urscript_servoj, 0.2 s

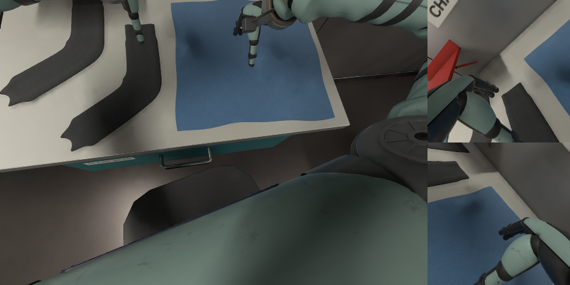R joints 57 81 -36 140 95 -103 110, 430 -230 928, -9 6 -99, 99 -8 -9, 81, tips 13 -10 103, 18 89 104, 3 90 105. L joints 98 36 -69 102 91 -111 121, 537 -11 953, 0 0 -100, -100 0 0, 81, tips 13 10 103, 18 -89 104, 3 -89 105. Torso joints 179. Base. Head -21 63. Camera 154 -24 1265, 23 -16 -96, -35 -93 7
servoj([1.0013, 1.4098, -0.6320, 2.4427, 1.6649, -1.8047, 1.9159]) # right
rq_move(0) # right
set_thumb([0.013, -0.010, 0.103]) # right
set_index([0.018, 0.089, 0.104]) # right
set_middle([0.003, 0.090, 0.105]) # right
servoj([1.7117, 0.6271, -1.2015, 1.7876, 1.5904, -1.9331, 2.1196]) # left
rq_move(0) # left
set_thumb([0.013, 0.010, 0.103]) # left
set_index([0.018, -0.089, 0.104]) # left
set_middle([0.003, -0.089, 0.105]) # left
set_torso([0.179])
set_base([0.000, 0.000, 0.0000])
set_head([-0.3640, 1.0969])

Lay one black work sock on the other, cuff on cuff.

servoj([1.0924, 1.2561, -0.6534, 2.4551, 1.6956, -2.0130, 2.0180]) # right
servoj([1.7138, 0.6268, -1.2012, 1.7885, 1.5926, -1.9348, 2.1217]) # left
set_base([0.000, 0.000, 0.0004])
